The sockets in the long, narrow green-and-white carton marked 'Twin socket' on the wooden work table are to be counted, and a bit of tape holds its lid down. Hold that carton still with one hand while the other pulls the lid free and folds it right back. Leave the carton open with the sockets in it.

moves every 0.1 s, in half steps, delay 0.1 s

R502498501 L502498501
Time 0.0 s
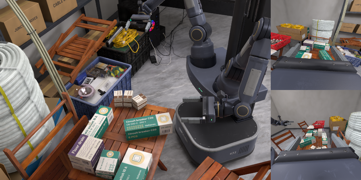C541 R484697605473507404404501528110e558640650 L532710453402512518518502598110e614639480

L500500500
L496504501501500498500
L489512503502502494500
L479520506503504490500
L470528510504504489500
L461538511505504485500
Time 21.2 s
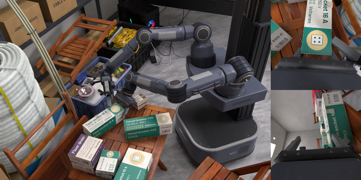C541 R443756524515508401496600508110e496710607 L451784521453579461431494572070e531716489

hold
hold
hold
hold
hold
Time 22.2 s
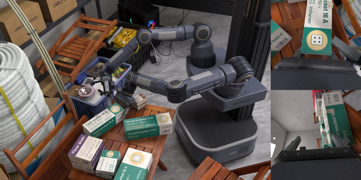C541 R443755524515508401496600508110e496710607 L451784521453579461431494572070e531716489

hold
hold
hold
hold
hold
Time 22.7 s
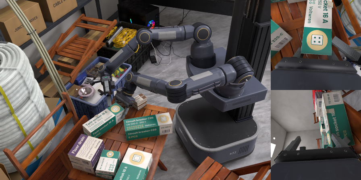C541 R443755524515508401496600507110e496710607 L451784521453579461431494572070e531716489

hold
hold
hold
hold
hold
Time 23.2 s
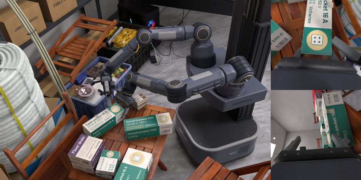C541 R443755524515508401496600507110e496710607 L451784521453579461431494572070e531716489

hold
L504532499
R508458488
hold
hold
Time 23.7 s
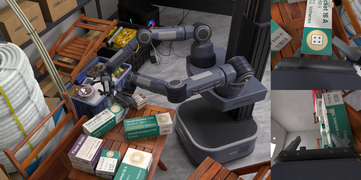C541 R443755524515508401496600508110e496710607 L451784521453579461431495572070e531716489

hold
hold
hold
hold
hold
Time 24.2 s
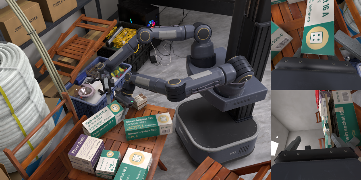C541 R443750524516504401497600503110e496709607 L451785521457580459431500572070e530717492

R508502494
hold
hold
hold
R503494490 L504518501
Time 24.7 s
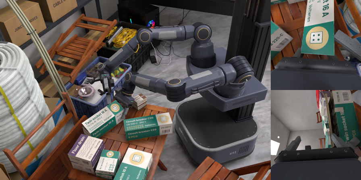C541 R443750524516503401498600502110e496709607 L451785521457580459431500572070e530717492

R500488487 L504512501
R498476479 L504502501502500501500
R500470473 L504494501
R497478482 L506492500
R492494498498502499500 L508490500500502500500
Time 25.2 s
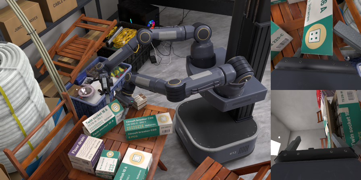C541 R442746520517502401499600502110e497709605 L452784521457580459431499572070e530717491

R494516505 L511492499e502506492
R504526499500504500500e499516491 L513492500499502502500e504506489
R516522488500502500500 L515494498497502503500e506500487
R524506478500498500500 L516494496497502503500e506496487
R525500468506494502500 L511496497497502503500e502500494
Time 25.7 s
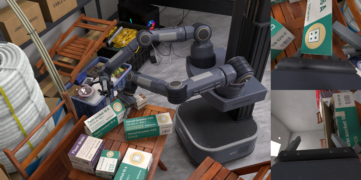C541 R443750518516502401500600502110e497710603 L455783521456581461433499574070e531716488

R519500458511492504500 L509502499497502503500e501504496
R502494453520498504500 L504500499
R487492454526508504500 L502500501
R476494455527518506500
R472496454524522510500
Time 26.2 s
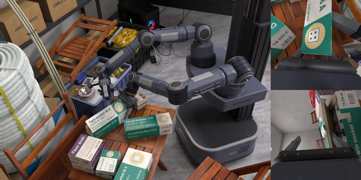C541 R442749506513520403497598520110e499704594 L456784521456580460433500575070e532717487

R473498452522520517500
R477496453520516523500
R482496455519510527500
R488496459520506529500
R497498468520498529500
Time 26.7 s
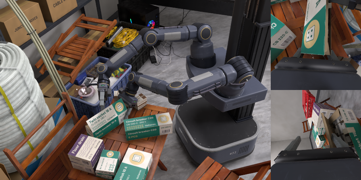C541 R436749494495538408481590538110e503698585 L456784521456580460433500575070e532717487

R506496473520492529500
R513500477521486527500
R517500480521484527500
R522504484520484525500
R523504486520484525500
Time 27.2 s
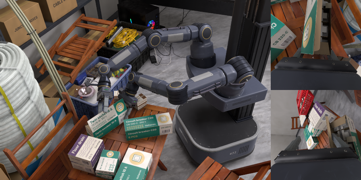C541 R439749488494553415455574550110e507695577 L456784521456580460433500575070e532717487

R525504487521482525500
R522504488520482523500
R522506488520482523500
R524510489522482524500
R526512485524486524500
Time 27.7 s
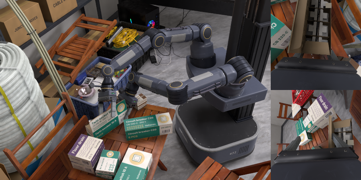C541 R445752485494567426432552553110e512692570 L456784521456580460433500575070e532717487

R522514482524492524500
R519516479523494526500
R518520476521496527500
R521524473514498523500
R525526472507498519500
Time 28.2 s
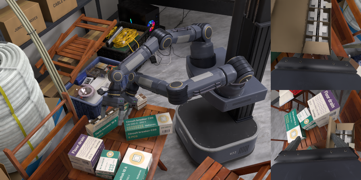C541 R449756479482577438421526556110e519689563 L456784521456580460433500575070e532717487

R527528479503498511500
R529528486
R521522492
R514516494
hold
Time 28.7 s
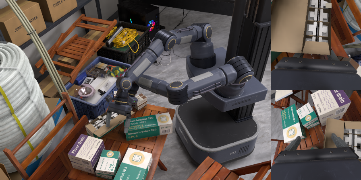C541 R455763475477576440419520555110e524688557 L456784521456580460433500575070e532717487

hold
hold
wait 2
R501486502
R503474503
R502456507 L500496500
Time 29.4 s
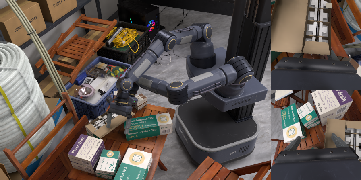C541 R455762475477576440419520555110e524687558 L456784521456580460433500575070e532717487

R498444512500502500500 L498492499499498502500
R485432527500504500500 L494490498499494502500
R477432541502508501500 L492486500499490502500
R464438556500510500500 L487488500499486504500
R462446564500512500500 L484492499496482505500
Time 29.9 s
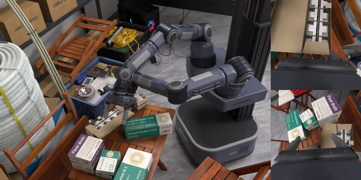C541 R452749480475577441421520558110e525678561 L455784521458581459430500572070e531717488

R453460580500514500500 L482494499494480505500
R453474586500516500500 L483494501497482503500
R452484594500516500500 L484496499497484503500
R452486594500516500500 L488500498497488503500
R452488596500516500500 L494502500497492503500
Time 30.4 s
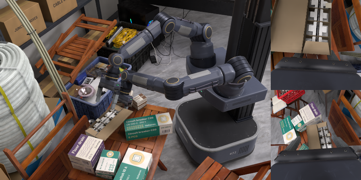C541 R439739502467576444430520568110e522668573 L450784520466581453419500558070e528719499

R452488596500518500500 L498504499498496501518
R452488596500518500500 L500504500
R454488588502516501500
R463492572502512501500
R477492547500508500500
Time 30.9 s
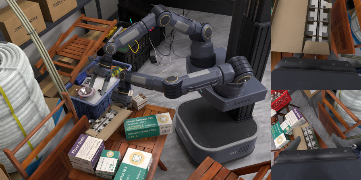C541 R426737526460577450441520578110e519665583 L449785520466580451417500556084e528719500

R490496524 L502498501502500501500
R497498510500502500500
hold
hold
L505490506
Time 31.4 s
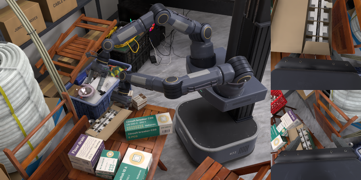C541 R424736531458577451443520580110e518665584 L449785520466581451417499556088e528719500

L511480512
L516464522
L521452525
L525436527
L531430522
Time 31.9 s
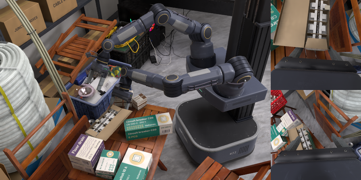C541 R424736531458577451443520580110e518665584 L453777525466580451417499556088e528713499

L534424506
L539420489
L542426467
L541434454
L535448454
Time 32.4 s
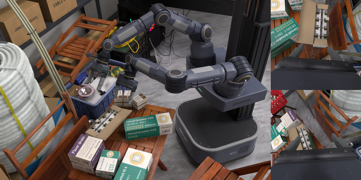C541 R424736531458577451443520580110e518665584 L462757523466580451418499557088e532701489

L524464470
L512480483
hold
hold
hold
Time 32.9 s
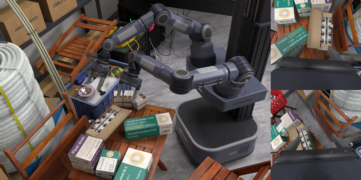C541 R424736531458577451443520580110e518665584 L466751517466581451417499556088e534698484

hold
hold
hold
hold
hold
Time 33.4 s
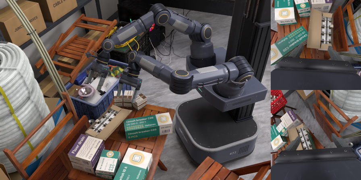C541 R424736531458577451443520580110e518665584 L466751517466581451417499556088e534698484

hold
hold
hold
hold
hold
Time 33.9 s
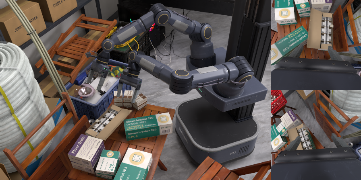C541 R424736531458577451443520580110e518665584 L466751517466581451417499556088e534698484

done
